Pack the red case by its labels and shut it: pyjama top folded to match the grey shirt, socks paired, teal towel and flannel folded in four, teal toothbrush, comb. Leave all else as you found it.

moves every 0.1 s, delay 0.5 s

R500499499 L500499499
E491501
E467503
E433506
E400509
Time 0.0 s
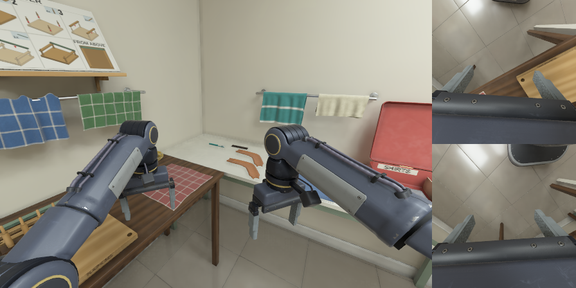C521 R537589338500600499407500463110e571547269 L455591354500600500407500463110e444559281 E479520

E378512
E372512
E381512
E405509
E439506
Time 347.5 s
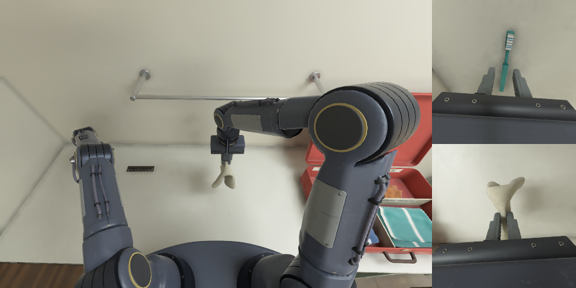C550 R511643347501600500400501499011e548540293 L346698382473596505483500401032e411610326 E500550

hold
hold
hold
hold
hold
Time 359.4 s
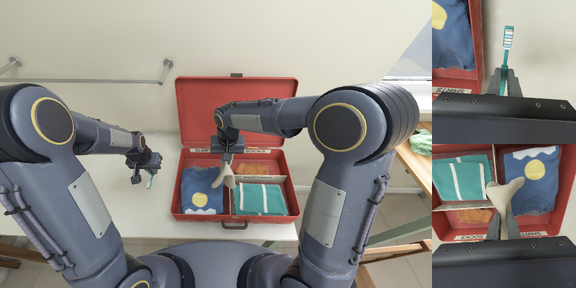C550 R510643347501600500400501499011e547540293 L437659346500598517400500500011e440538289 E500550

hold
hold
R498501496500500502500
R496503494500500505500
R496504493500500506500
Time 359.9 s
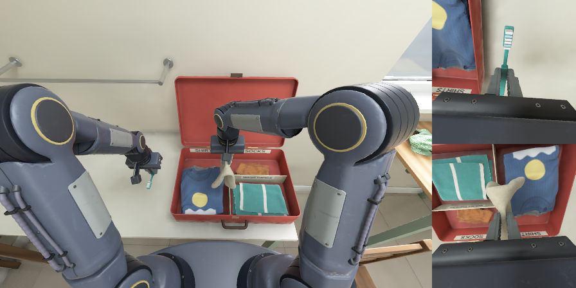C550 R510643347501600500400501499011e547540293 L437659346500598517400500500011e440538289 E500550

R495504492500500506500
R494505492500500507500
R495507491500500508500
R496508491500500509500
R497508491500500509500
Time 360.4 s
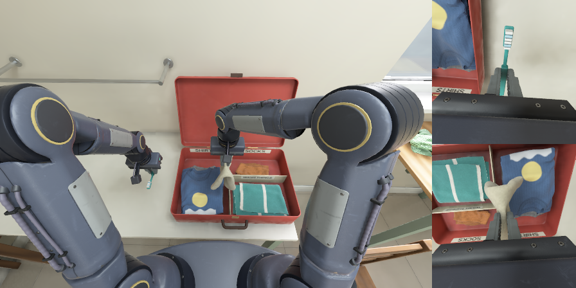C550 R509644346496600500400496499011e548539293 L437659346500598517400500500011e440538289 E500550

R498509491500500510500
R499511491500500510500
R500513491500500510500
R500514490500500511500
R500516490500500512500
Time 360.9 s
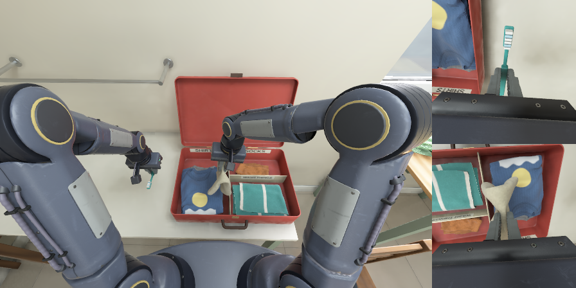C550 R506647342482598500402482499011e553539293 L437659346500598517400500500011e440538289 E500550

R501517492500500511500
R504517494500500510500
R508517496500500508500
R517517497500500506500
R525517498
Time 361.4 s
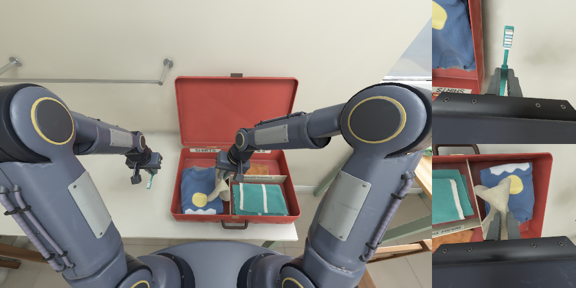C550 R506655337464593500407464500010e561542296 L437659346500598517400500500011e440538289 E500550

R528515499501500502500
R528514499
R527512499500500500500
R526512499
R525513499
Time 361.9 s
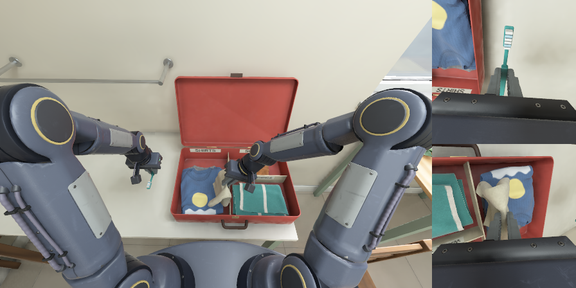C550 R511664335451587500413450500010e574550304 L437659346500598517400500500011e440538289 E500550

R524515499500500499500
R523515499
R522515499500500499500
R519515499500500498500
R518516499
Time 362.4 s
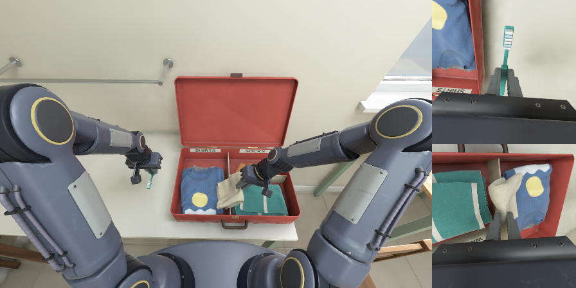C550 R526672335449586500414449499010e585555304 L437659346500598517400500500011e440538289 E500550

R517515500500500497500
R517514500500500497500
R515514499500500497500
R514513499500500496500
R512512499500500495500
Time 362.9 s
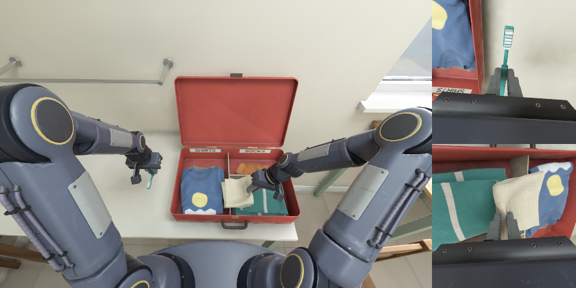C550 R537680335451587500413451499010e592561305 L437659346500598517400500500011e440538289 E500550

R511512499500500495500
R510511499501500495500
R508509499501500495500
R505505499
hold
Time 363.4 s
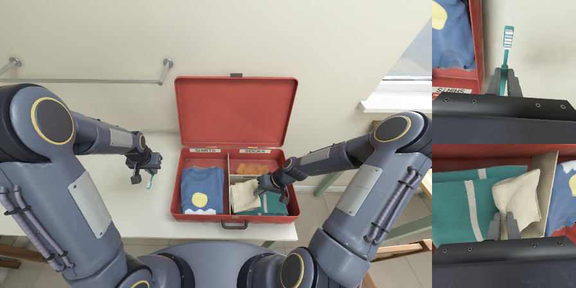C550 R546688335456590499410456499010e594565308 L437659346500598517400500500011e440538289 E500550

hold
hold
hold
R503500499500500499500
R506501499499501498500
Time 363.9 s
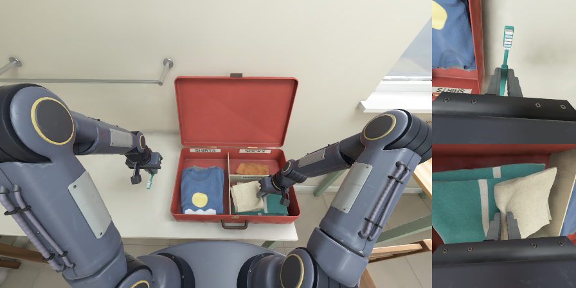C550 R550693335463593500407463499010e592567311 L437659346500598517400500500011e440538289 E500550

R507501499499501497500
R506500499500500496510
R504500499501500496508
R502500499500500497516
R502500499500500497500
R502499499500500497500
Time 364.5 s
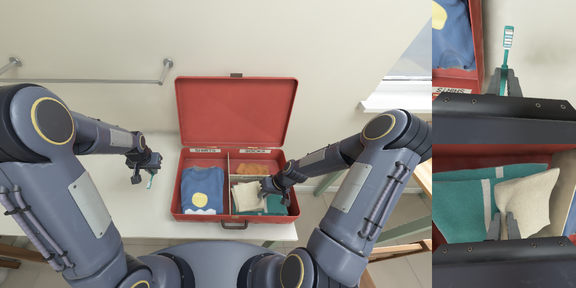C550 R551693335464593500407464500010e591567311 L437659346500598517400500500011e440538289 E500550

R502499499500500497500
R503498499500500496500
R504497499500500495500
R506494499500500495500
R507491499500500495500
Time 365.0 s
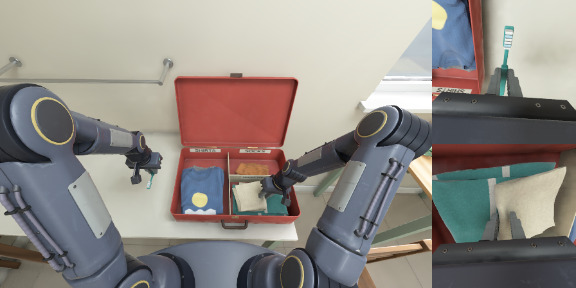C550 R553694335469595500405469500025e587565312 L437659346500598517400500500011e440538289 E500550

R507487500500500495500
R505481500500500495500
R504476500500500496500
R504474501500500496500
R504473502500500497500
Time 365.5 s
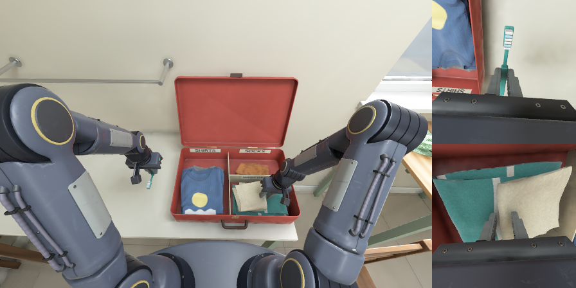C550 R555693335477597500403477500026e582561312 L437659346500598517400500500011e440538289 E500550

R505470503500499497500
R508468503500500496500
R512468504500500496500
R516468504500500496500
R525468504500500496500
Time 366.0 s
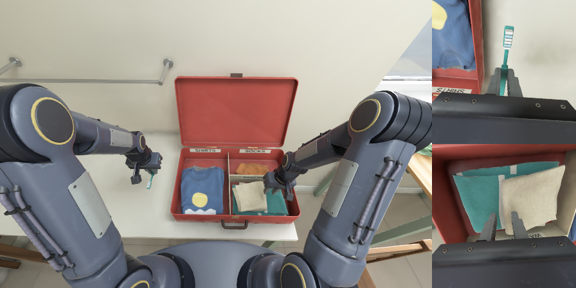C550 R558682336485599500401485500026e575552306 L437659346500598517400500500011e440538289 E500550

R533468504500500496500
R541471503500500496500
R545475503499500496500
R546479502499500496500
R546482500500500497500
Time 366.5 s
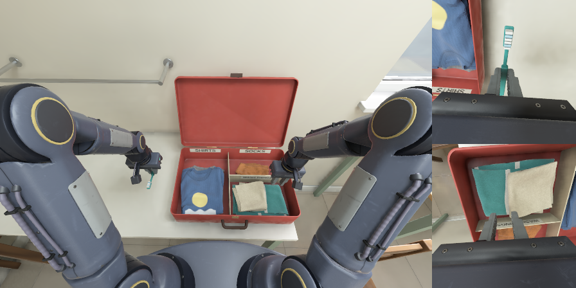C550 R564665338491600500400491500026e572542293 L437659346500598517400500500011e440538289 E500550

R542487497
R540489496
R537491496500500499500
R534493495
R530495495
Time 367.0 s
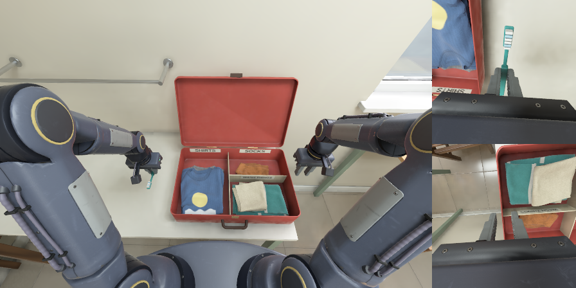C550 R586651341498600499400498500026e577539283 L437659346500598517400500500011e440538289 E500550

R525497495
R514499497
hold
R500499499
hold
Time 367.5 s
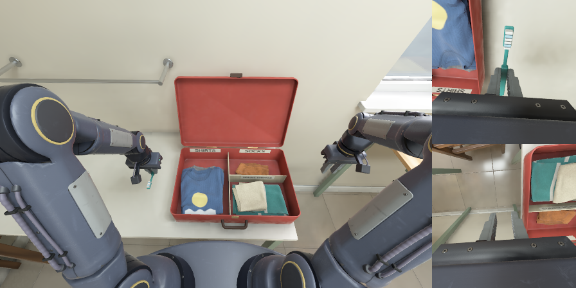C550 R607645339500600500400500500026e581540281 L437659346500598517400500500011e440538289 E500550

L501499499
L509499498
L517500498
L523500498
L526500497500500499500
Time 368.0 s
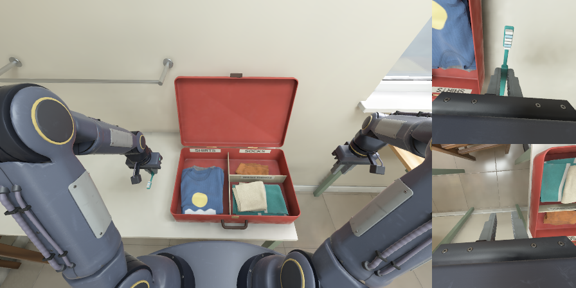C550 R614645338500600500400500500026e583541282 L437659346500598517400500500011e440538289 E500550

L527500497
L530500497501500499500
L532500497501500499500
L535500496
L536501496500500499500
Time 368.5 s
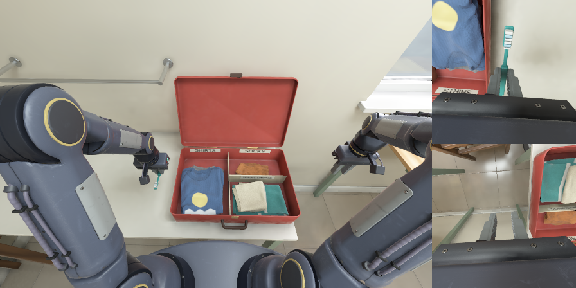C550 R614645338500600500400500500026e583541281 L445659346500598517400500500011e444538289 E500550

L539501496
L541501496501500499500
L541501496501500498500
L543501495
L543502495
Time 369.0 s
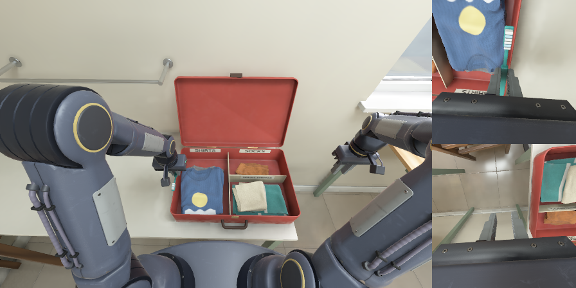C550 R614645338500600500400500500026e583541281 L462659345501598518400501500011e453538289 E500550

L545502495501500499500
L547502495
L547502495501500498500
L548504494
L549505493501500498500
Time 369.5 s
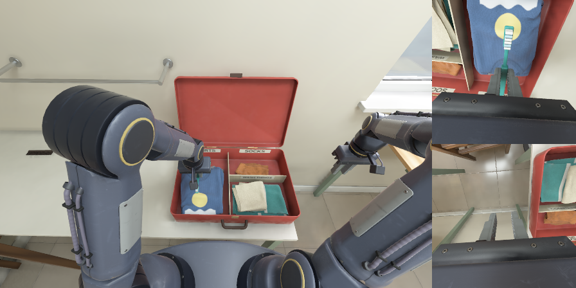C550 R614645338500600500400500500026e583541281 L485660343503598519400503500011e467539288 E500550

L549505493501500498500
L549506494501500498500
L547508494501500498500
L546509494
L543509494501500498500
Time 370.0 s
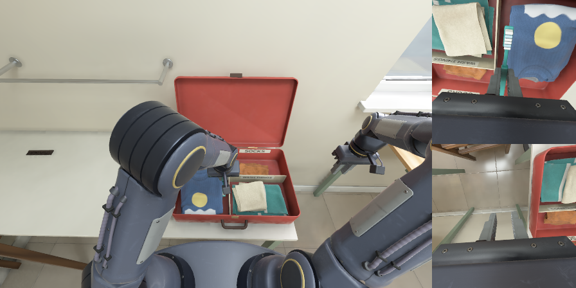C550 R614645338500600500400500500026e583541281 L511662341504598520400504499011e484543285 E500550

L539509494
L537511494501500498500
L534513495
L534516495502500499500
L531521495
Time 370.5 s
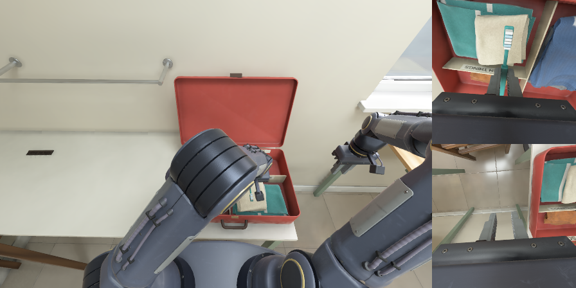C550 R613645338500600500400500500026e583541282 L537667338506598521400507499011e500552282 E500550

L526525496501501498500
L519526497
L512526498501500498500
L507525499
L503525499
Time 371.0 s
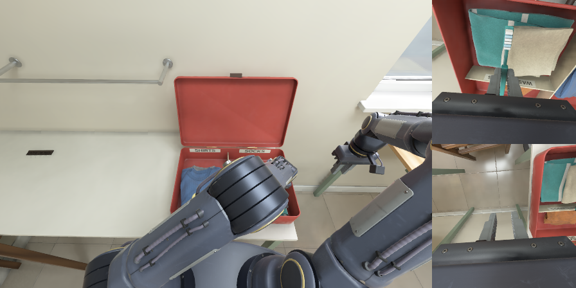C550 R613645338500600500400500500026e583541281 L557675336508597523400508499011e512563279 E500550

L501524499
L500520499
L499512499
L499504499
L499499499500500500500
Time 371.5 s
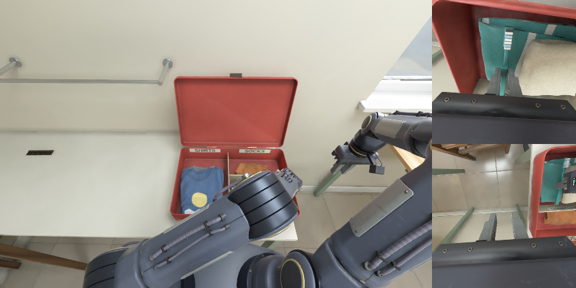C550 R613645338500600500400500500026e582541282 L565689335510596524401511499011e520575280 E500550

hold
L499499499500500500510
L500500500500500500509
L500500500500500500514
L499500499
hold
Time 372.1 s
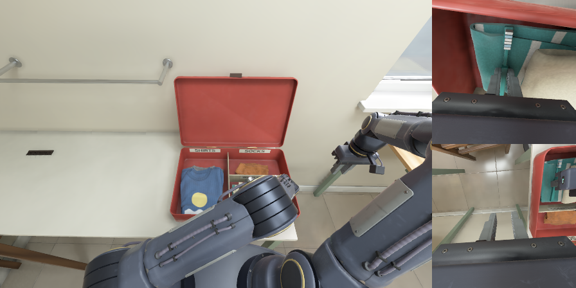C550 R613645338500600500400500500026e582541281 L565696335510596524401511500011e523582282 E500550

hold
hold
L499498499
hold
L499496499
L499494499
